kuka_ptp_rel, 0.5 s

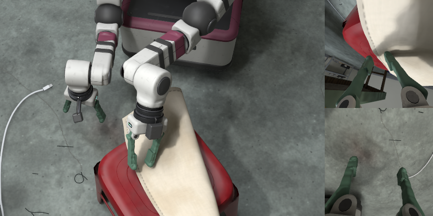R joints 31 0 77 -3 -105 13, 494 -228 139, 4 -8 -100, -8 -99 7, 100. L joints 70 -15 38 -13 -68 -110, 683 2 318, 61 -5 -79, -47 78 -41, 29. Torso joints 97. Camera 1052 141 1297, -47 -10 -88, -20 98 -1

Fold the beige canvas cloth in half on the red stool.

L: PTP_REL {A1 -2.78, A2 0.00, A3 5.42, A4 -0.50, A5 -2.77, A6 -1.72}
L: GRIP(29.6)
